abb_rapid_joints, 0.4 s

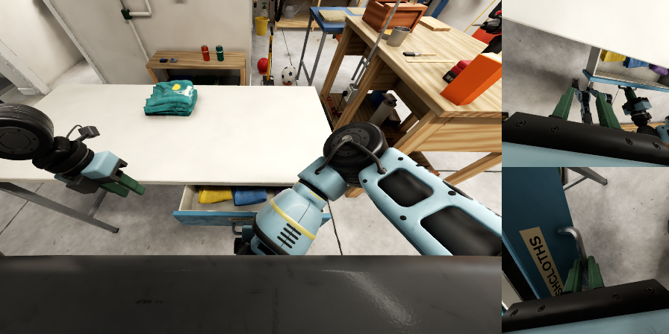R joints 105 -5 -132 118 -144 86 53, 321 0 720, 53 -1 -85, -85 1 -53, 12. L joints 136 78 -115 129 100 -71 48, 377 303 924, 0 -26 -97, 0 -97 26, 41. Torso joints 409. Base. Head 0 55. Camera 183 0 1304, 58 0 -82, 0 -100 0
T_ROB_R: MoveAbsJ [105.5,-5.2,-132.0,117.9,-143.6,85.9,52.7], vmax, fine, tool0;
T_ROB_R: g_MoveTo 11.9;
T_ROB_L: MoveAbsJ [136.2,77.7,-114.9,128.7,99.8,-71.5,48.0], vmax, fine, tool0;
T_ROB_L: g_MoveTo 41.0;
Set_torso [408.6];
Set_base [0.0,0.0,0.0];
Set_head [0.0,54.9];

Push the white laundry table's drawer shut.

T_ROB_R: MoveAbsJ [106.8,-5.0,-135.0,111.7,-150.5,85.5,51.6], vmax, fine, tool0;
T_ROB_R: g_MoveTo 0.0;
T_ROB_L: MoveAbsJ [136.1,77.6,-114.9,128.4,99.8,-71.4,47.8], vmax, fine, tool0;
